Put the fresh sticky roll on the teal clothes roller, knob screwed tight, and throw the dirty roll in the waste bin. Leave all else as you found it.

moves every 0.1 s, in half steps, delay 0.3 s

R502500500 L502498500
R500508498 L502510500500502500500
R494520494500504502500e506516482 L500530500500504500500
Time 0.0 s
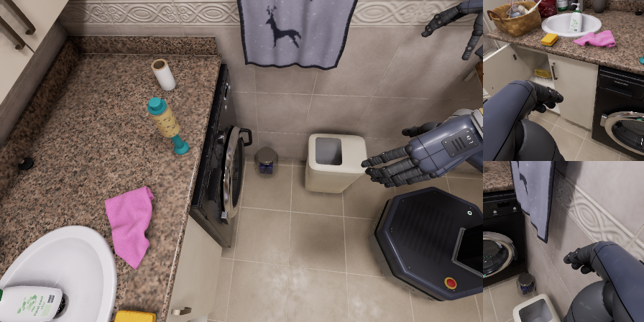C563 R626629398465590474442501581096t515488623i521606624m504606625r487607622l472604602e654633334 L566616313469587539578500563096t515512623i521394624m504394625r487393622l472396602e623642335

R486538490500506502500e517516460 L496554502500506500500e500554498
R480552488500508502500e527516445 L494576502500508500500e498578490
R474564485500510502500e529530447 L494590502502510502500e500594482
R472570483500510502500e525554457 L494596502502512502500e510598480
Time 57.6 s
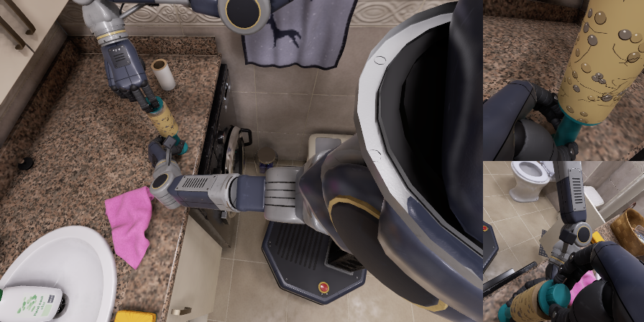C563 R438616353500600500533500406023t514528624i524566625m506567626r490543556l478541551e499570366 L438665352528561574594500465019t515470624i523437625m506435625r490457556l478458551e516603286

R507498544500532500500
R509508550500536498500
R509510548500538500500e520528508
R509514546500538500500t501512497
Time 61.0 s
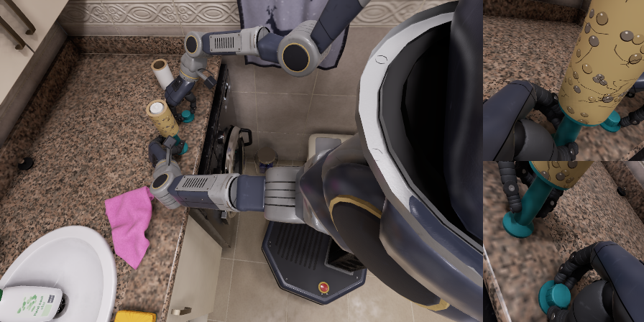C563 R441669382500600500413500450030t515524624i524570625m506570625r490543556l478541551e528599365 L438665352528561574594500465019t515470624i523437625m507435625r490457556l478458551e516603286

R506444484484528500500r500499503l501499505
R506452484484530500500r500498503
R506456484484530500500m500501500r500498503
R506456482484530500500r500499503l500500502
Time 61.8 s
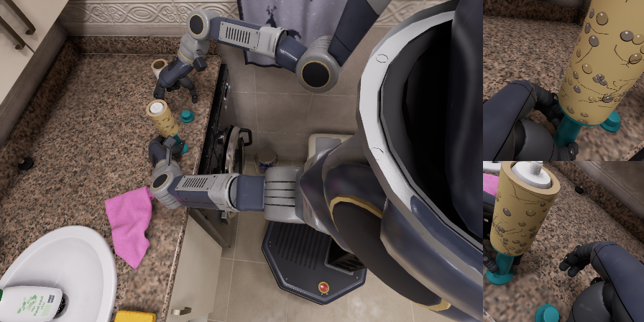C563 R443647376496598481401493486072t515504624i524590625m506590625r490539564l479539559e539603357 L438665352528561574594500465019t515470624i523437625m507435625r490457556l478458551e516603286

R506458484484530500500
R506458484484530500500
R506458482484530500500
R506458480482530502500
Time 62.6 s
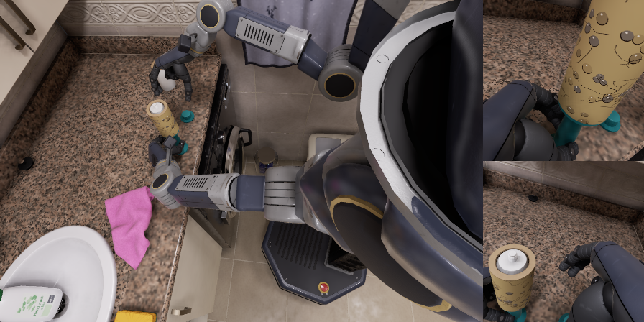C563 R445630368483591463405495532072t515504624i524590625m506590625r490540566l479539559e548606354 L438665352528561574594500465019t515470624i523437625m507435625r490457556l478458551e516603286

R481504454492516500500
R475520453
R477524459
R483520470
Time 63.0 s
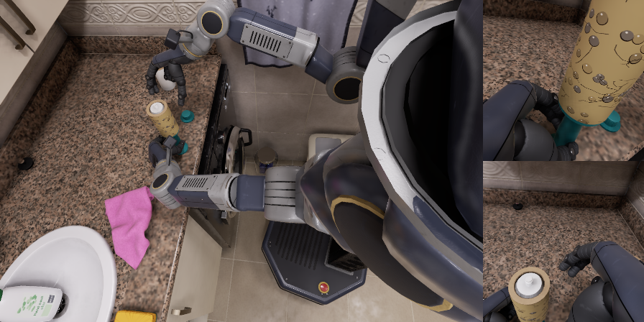C563 R442625359474587457414500551072t515504624i524590625m506590625r490540566l479539559e551606352 L438665352528561574594500465019t515470624i523437625m507435625r490457556l478458551e516603286

R492512482
hold
hold
hold
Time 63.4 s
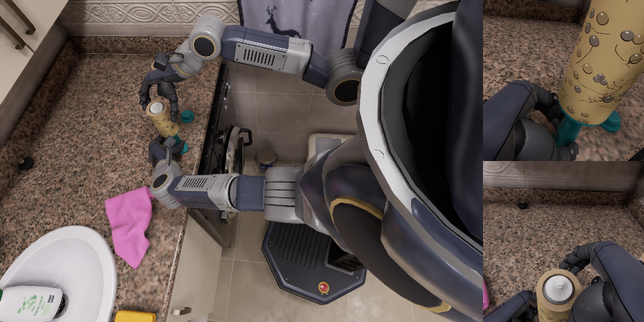C563 R438629353474587457414500551071t515504624i524590625m506590625r490540566l479539559e550606351 L438665352528561574594500465019t515470624i523437625m507435625r490457556l478458551e516603286

R502500502t500508500i500492500m500492500
R502500504t500512500i500487500m500488500
Rt500512500i500487500m500488500
Rt500511500i500490500m500489500
Rt501502500i500499500m500499500
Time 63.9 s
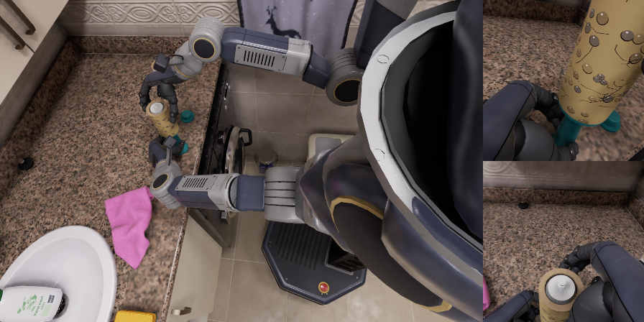C563 R438629353474587457414500551058t515510624i524583625m506584625r490540566l479539559e550606351 L438665352528561574594500465019t515470624i523437625m507435625r490457556l478458551e516603286

Rt501509499i500498500m500498499r500500498l500500498
Rt501516497i499495499m500496498r500500497
R500494500i499493499m500494498l501500497
R500470500t501517497i499489498m500490498r500500497
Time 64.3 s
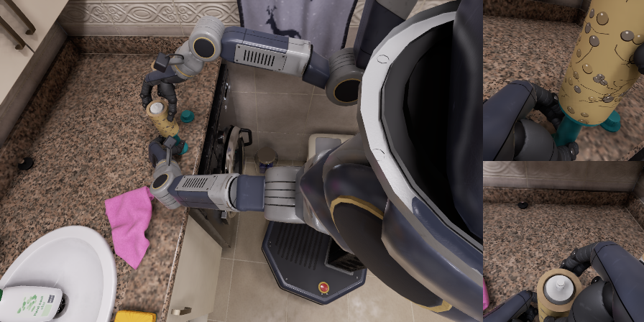C563 R439629353474587457414500551049t515514625i524578625m506578625r490540565l479539559e550606351 L438665352528561574594500465019t515470624i523437625m507435625r490457556l478458551e516603286

R500442500r500500497l501501498
R502426500l501500498e470492483
R502422500t501518497i499491499r500500497l500500498
R502418498m500492498l500500498
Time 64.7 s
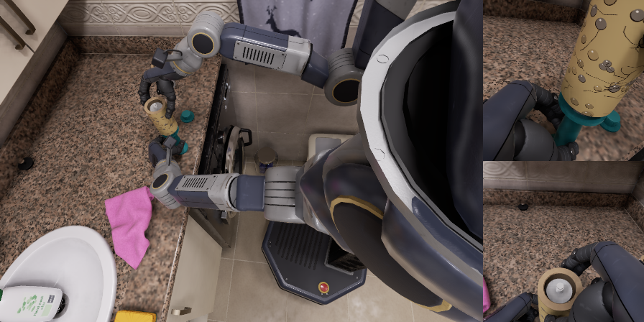C563 R438623353474587457414500551047t515516624i524577625m506577625r490540562l479539556e548605350 L438665352528561574594500465019t515470624i523437625m507435625r490457556l478458551e516603286

R500420502
R490428512500502500500r499501498l500501498
R477442525500506500500
R457472545498510500500
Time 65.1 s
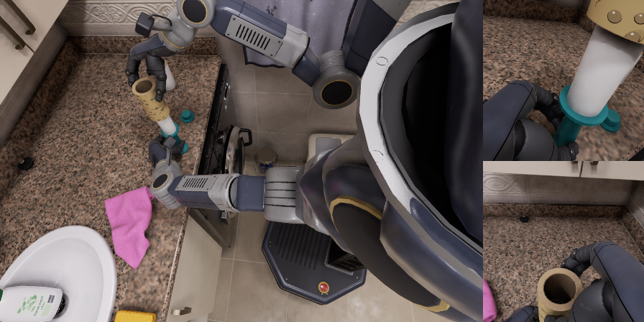C563 R438608353474587457414500552047t515516624i524577625m506577625r491540559l479540554e542604347 L438665352528561574594500465019t515470624i523437625m507436625r490457556l478458551e516603286

R438502565500514500500r500501499l500501499
R432522574500516500500
R434534572500518500500
R445554561500518502500r500501499
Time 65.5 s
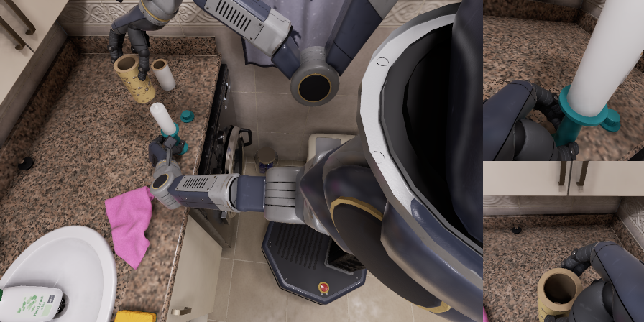C563 R429599363471587459418500558047t515516624i524577625m506577625r490541557l478541552e528597346 L438665352528561574594500465019t515470624i523437625m507436625r490457556l478458551e516603286

R455574549502518502500
R469592535502518500500
R481600522500516502500e508504500
R492606512500516502500
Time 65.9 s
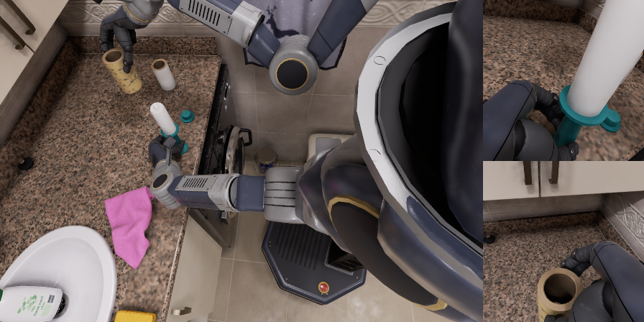C563 R417608375467587462425501566047t515516624i524577625m506577625r490542556l478541551e521593349 L438665352528561574594500465019t515470624i523437625m507436625r490457556l478458551e516603286

R496608506500514502500
R498606504502512500500
R500600504502512500500
R500584502500510502500
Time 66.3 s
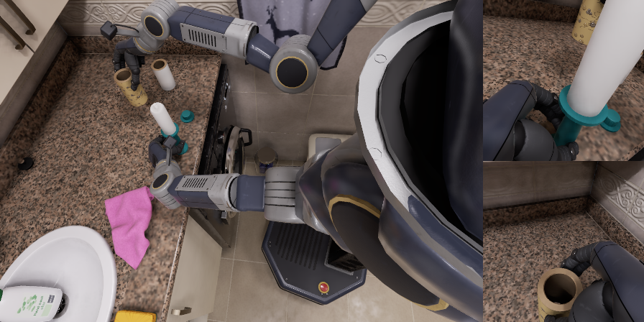C563 R412633380463586466434501575047t515516624i524577625m506577625r490542556l478541551e523594350 L438665352528561574594500465019t515470624i523437625m507436625r490457556l478458551e516603286

R502566500
R502548500
R502534500
R502518498
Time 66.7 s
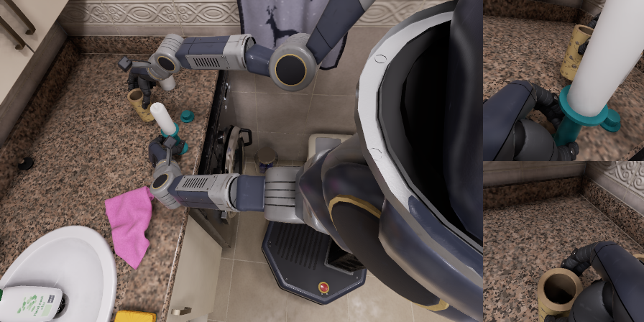C563 R411650381461586469439500579047t515516624i524577625m506577625r490542556l478541551e522594352 L438665352528561574594500465019t515470624i523437625m507436625r490457556l478458551e516603286

hold
hold
R504498500
hold
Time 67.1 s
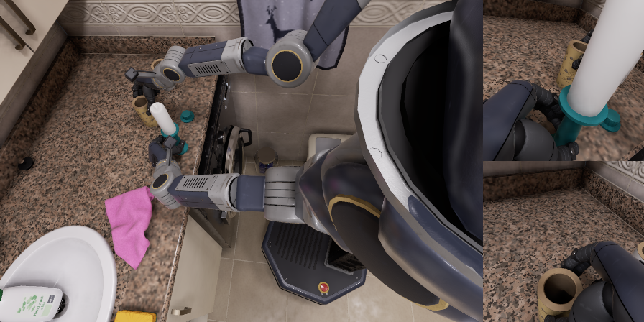C563 R411657381460586469439500579047t515516624i524577625m506577625r490542556l478541551e521593353 L438665352528561574594500465019t515470624i523437625m507436625r490457556l478458551e516603286

Rt501513498i499493499m500494499r500501500
Rt500505500i500498500m500498500
Rt500499500i500501500m500501500r500499500
R502496500t500498500i500502500m500502500r500499500
R502492500t500497500i500503500m500503500
R502478500t500496500i500504500m500504500
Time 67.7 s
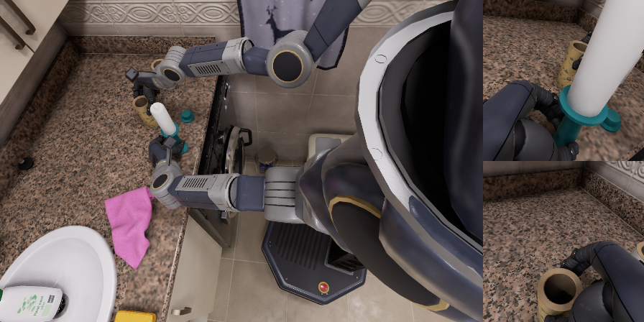C563 R411657381460586469439500579047t515515624i524577625m506577625r490543556l478541551e521594353 L438665352528561574594500465019t515470624i523437625m507436625r490457556l478458551e516603286

R502462502t500489500i500511500m500511500r500500503l500499501
R506446516500504500500t500489500i500511500m500511500r500499504l501498506
R509440534500508500500m500509500r500499508
R517458562500512500500l500499503
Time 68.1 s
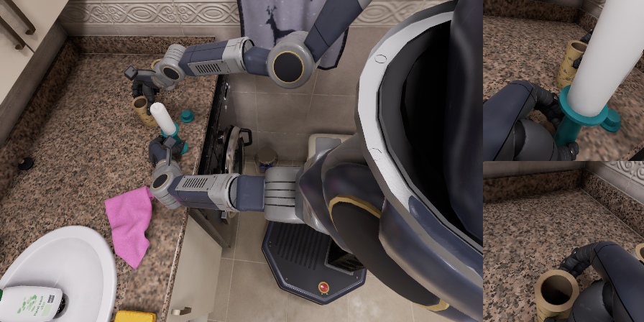C563 R411654381460586469439500579054t514512624i524581625m506581625r490542556l478541551e522594353 L438665352528561574594500465019t515470624i523437625m507436625r490457556l478458551e516603286

R522482585500516498500t501499500i500501500l500500502
R524492595500518498500i500501500r500500502l500500502
R524490595500518500500
R522492587500516500500l500500502
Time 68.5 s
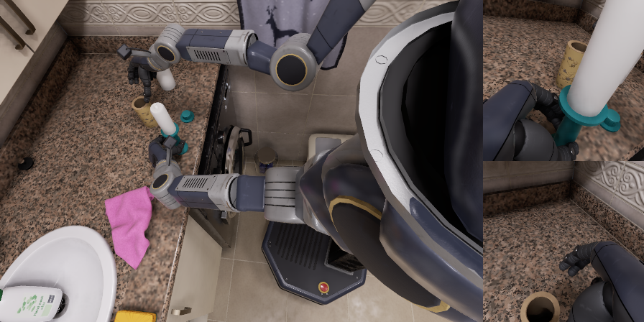C563 R413644389458586472444500583076t514501624i524591625m507592625r490540564l479539557e523595353 L438665352528561574594500465019t515470624i523437625m507436625r490457556l478458551e516603286

R518492576500514500500
R517494562500512500500
R513496546502510500500
R507496522
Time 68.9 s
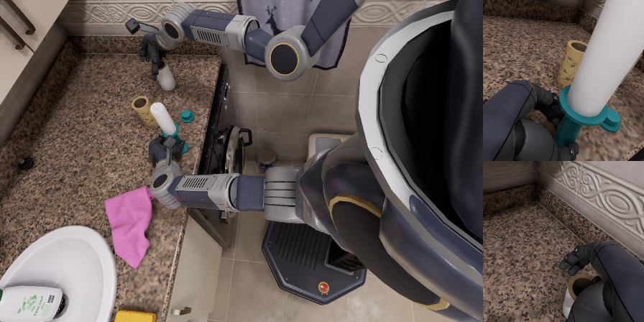C563 R418642412456587478456501590076t515501624i524592625m507592625r490540566l478539559e520593360 L438665352528561574594500465019t515470624i523437625m507436625r490457556l478458551e516603286

hold
hold
hold
hold
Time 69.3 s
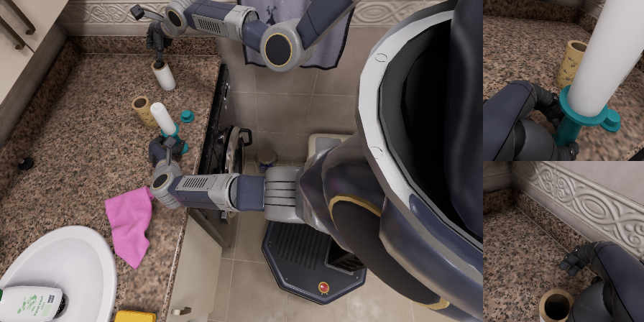C563 R420641420454587481461500592076t515501624i524592625m507592625r490540566l478539560e519593362 L438665352528561574594500465019t515470624i523437625m507436625r490457556l478458551e516603286

hold
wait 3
R500518500t500502500i500499500m500499500
R500540500t500507500i500497500m500497500l501500499
R500552500t500504500l501500500
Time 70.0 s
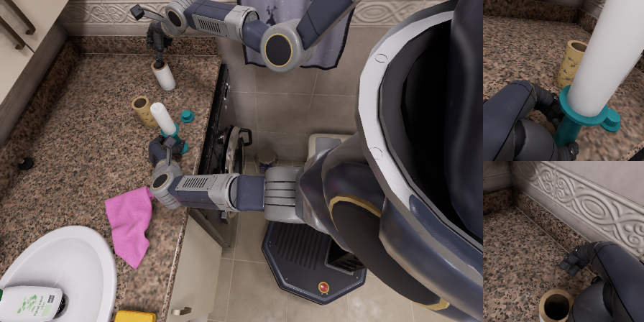C563 R420641420454587481461500592076t515501624i524592625m507592625r490540566l478539560e519593362 L438665352528561574594500465019t515470624i523437625m507436625r490457556l478458551e516603286

R502552502t500505500i500497500m500497500
R502542500t500511500i500494500m500494499r500500498l500500498
R502532498t500503500i500498500m500498500r499500500l500499500
R502516498t500498500r500500501l500500501
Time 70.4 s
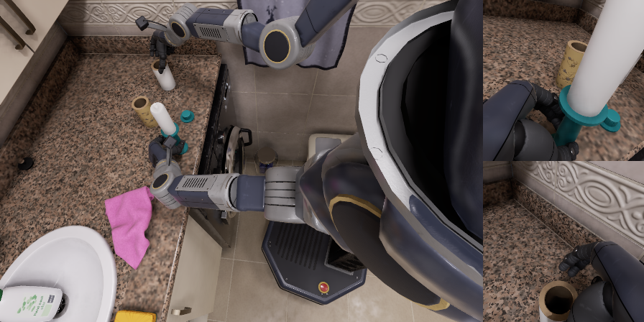C563 R419650420454587481461500592069t515505624i524590625m506590625r490540566l479539559e518592363 L438665352528561574594500465019t515470624i523437625m507436625r490457556l478458551e516603286

hold
R502498500r500500501
hold
Rt500504500i500496500m500496500
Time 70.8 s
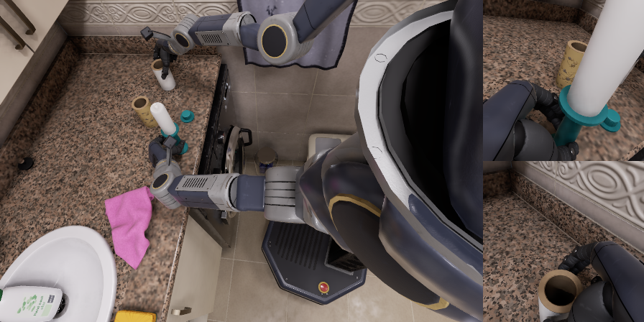C563 R419656420454587481461500592065t515507624i524587625m506587625r490540566l479539560e518591366 L438665352528561574594500465019t515470624i523437625m507436625r490457556l478458551e516603286

Rt500512500i500488500m500488500
Ri500488500m500488500
Rt500501500i500499500m500499500
Rt500505499i500500499m500500499r500500499l500500499
Rt501511499i499497500m500497499r500500497l500500497
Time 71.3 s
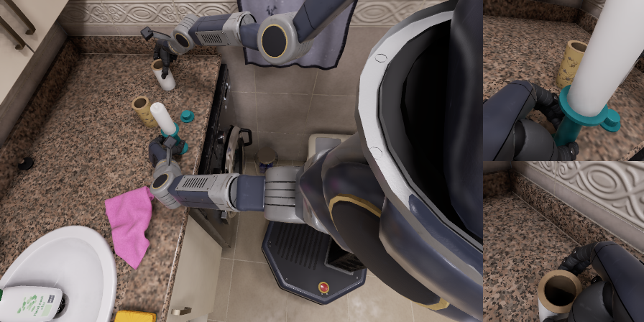C563 R419656420454587481461500592051t515513625i524580625m506580625r490540566l479539560e518591366 L438665352528561574594500465019t515470624i523437625m507436625r490457556l478458551e516603286

R502494498t501514498i499494499m500494498l501500497
R504468496i499494500m500493499r500500497
R506440490t500513498i499491499m500491499r500500497l501501497e505508472
R509424472500498500500
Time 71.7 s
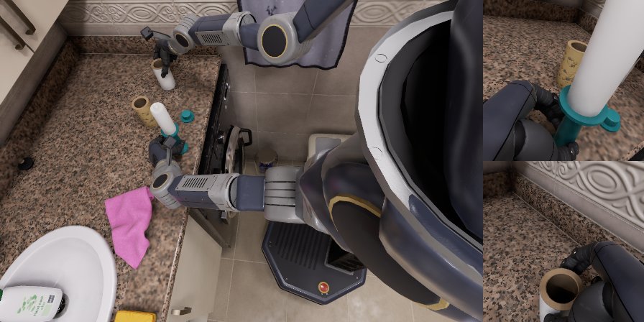C563 R419656420454587481461500592047t515517624i524579625m506580625r490540564l479539558e518591366 L438665352528561574594500465019t515470624i523437625m507436625r490457556l478458551e516603286

R511416456500494500500t500513498r500500497
R513414448500492500500t501514498r500500497l500500498
R515416444498492500500
R517420440498492500500i500493499r500501497l500500498
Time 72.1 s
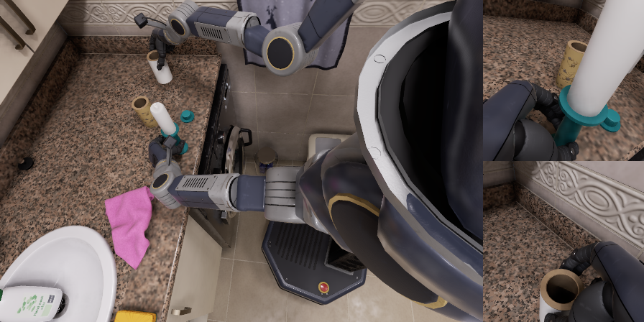C563 R421641415454587480460500591045t515517624i523577625m507578625r490540561l479540555e521594358 L438665352528561574594500465019t515470624i523437625m507436625r490457556l478458551e516603286

R516422436500492500500
R518428432500492500500
R520434426500492500500r499501499l500501499
R522440423500494498500
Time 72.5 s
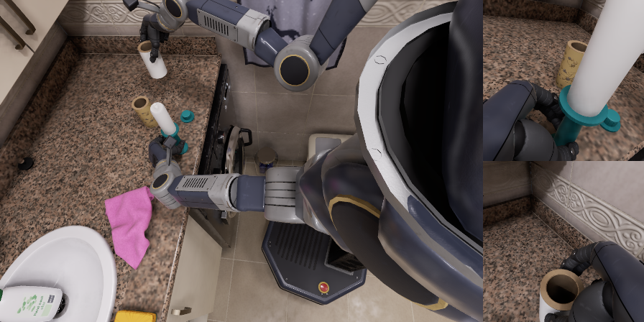C563 R424625404455587478455500589045t515517624i524577625m507578625r490541558l479540553e525597353 L438665352528561574594500465019t515470624i523437625m507436625r490457556l478458551e516603286

R522446419498494498500
R522452415498492500500t502514498r500502499l500501499
R522456413500492500500
R524458411500494500500
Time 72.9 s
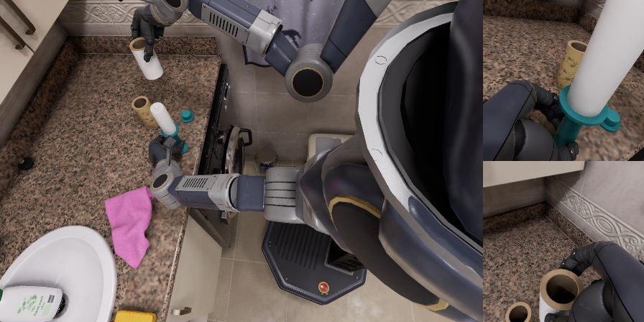C563 R428611388456587476451500587045t515517624i524577625m507578625r490542557l478541552e529598348 L438665352528561574594500465019t515470624i523437625m507436625r490457556l478458551e516603286

R524460411500494498500e513498472
R522470417500494498500e513498474
R520482422e514500480
R517496438498498500500
